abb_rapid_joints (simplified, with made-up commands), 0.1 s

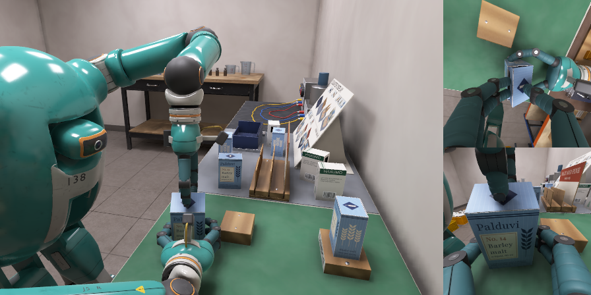R joints 67 63 -72 90 -11 55 158, 443 -75 41, -17 97 -18, 98 18 2, 64, tips 0 -55 147, 12 26 150, -12 26 150. L joints 121 35 -87 98 -77 70 11, 427 -73 118, 5 -15 -99, 24 -96 15, 19, tips 0 18 146, 12 -18 146, -12 -17 147. Torso joints 445. Base. Camera 599 -563 411, -19 92 -35, 98 21 1
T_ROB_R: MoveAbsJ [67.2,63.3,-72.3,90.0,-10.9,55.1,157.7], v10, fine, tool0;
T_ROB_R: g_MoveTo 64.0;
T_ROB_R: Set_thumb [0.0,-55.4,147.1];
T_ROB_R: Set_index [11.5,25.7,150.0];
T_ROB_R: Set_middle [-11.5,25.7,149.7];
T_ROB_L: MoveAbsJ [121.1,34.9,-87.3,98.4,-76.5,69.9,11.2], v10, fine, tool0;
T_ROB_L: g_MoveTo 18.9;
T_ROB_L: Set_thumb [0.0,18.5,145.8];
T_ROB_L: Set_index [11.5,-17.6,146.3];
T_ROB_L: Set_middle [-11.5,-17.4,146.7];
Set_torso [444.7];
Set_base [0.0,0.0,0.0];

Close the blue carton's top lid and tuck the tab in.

T_ROB_R: g_MoveTo 49.1;
T_ROB_R: Set_thumb [0.0,-47.0,147.9];
T_ROB_R: Set_index [11.5,20.6,149.1];
T_ROB_R: Set_middle [-11.5,18.7,148.0];
T_ROB_L: MoveAbsJ [120.7,35.2,-87.5,99.1,-77.3,69.1,11.6], v30, fine, tool0;
T_ROB_L: g_MoveTo 18.0;
T_ROB_L: Set_thumb [0.0,17.8,145.3];
T_ROB_L: Set_index [11.5,-16.6,147.3];
T_ROB_L: Set_middle [-11.5,-16.3,146.3];
